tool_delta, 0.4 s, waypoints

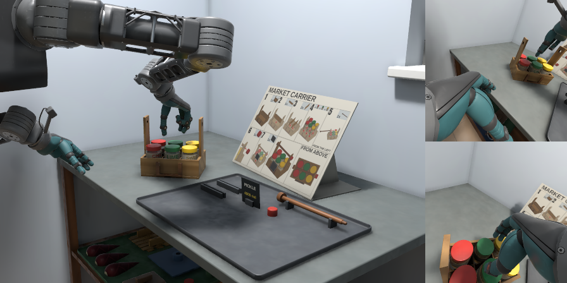R -127 332 1442, -11 99 11, 73 0 69, 57, tips 15 11 125, 24 83 125, 6 83 126, -10 40 66. L -359 389 1221, 69 72 -3, 11 -15 -98, 96, tips 15 12 123, 21 -106 124, 4 -106 125, -13 -107 122. Base. Camera 474, 0 25 97, 100 0 0

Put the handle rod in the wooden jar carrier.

R486483496500496501483t500512500i500488500m500488500r500500500 L500500500 B500500500
